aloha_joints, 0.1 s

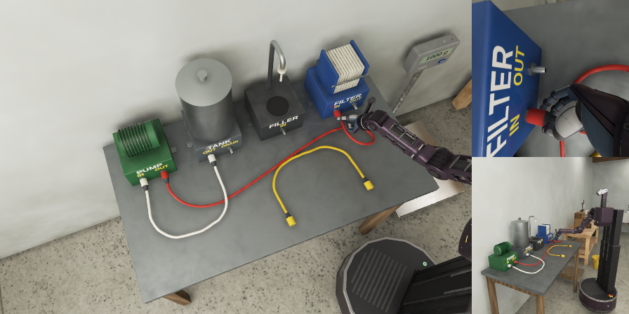R joints 26 16 6 66 9 -59 152, 610 -336 44, 92 8 -38, -33 -34 -88, 12, tips 7 25 104, 27 50 105, 6 49 105, -9 36 47, -18 35 43. Torso joints 802. Base. Camera 516 558 1488, 24 -33 -91, -85 -52 -3
[0.445, 0.272, 0.101, 1.144, 0.166, -1.037, 2.655, 0.15, 0.007, 0.025, 0.104, 0.027, 0.050, 0.105, 0.006, 0.049, 0.105, -0.009, 0.036, 0.047, -0.018, 0.035, 0.043, 0.802, 0.000, 0.000, 0.000]

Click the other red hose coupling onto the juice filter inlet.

[0.425, 0.267, 0.105, 1.181, 0.156, -1.027, 2.658, 0.00, 0.017, 0.062, 0.085, 0.017, 0.033, 0.098, 0.003, 0.029, 0.095, -0.009, 0.037, 0.047, -0.018, 0.035, 0.043, 0.802, 0.000, 0.000, 0.000]
